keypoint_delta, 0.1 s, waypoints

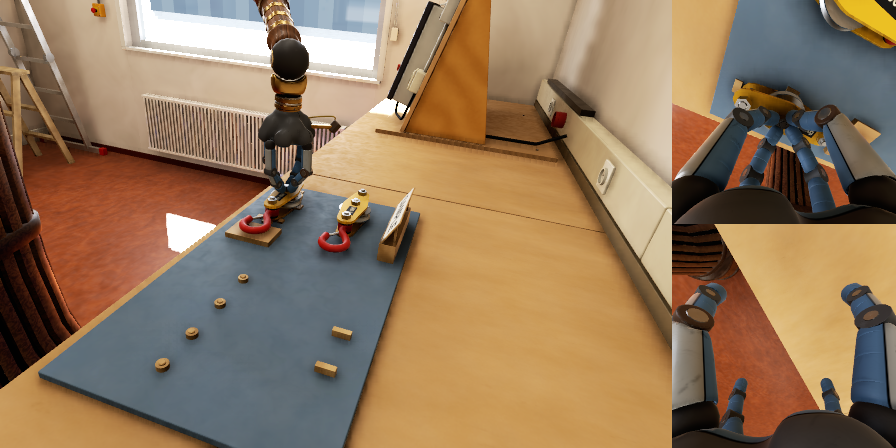R -423 163 -3, 1 100 -1, 2 -1 -100, 195, tips 0 -110 179, 109 0 179, 0 109 179, -109 0 179. L -90 386 918, 0 100 0, 83 1 -56, 14, tips 0 17 178, 19 -4 179, -1 -16 178, -15 0 178. Base. Camera 1416, 4 47 88, 100 -8 0

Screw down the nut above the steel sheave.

R500500500500500500500500500i500500500m500500500 L502499500479500498519500498t500491495i482505491m502517491r515500491 B500500500
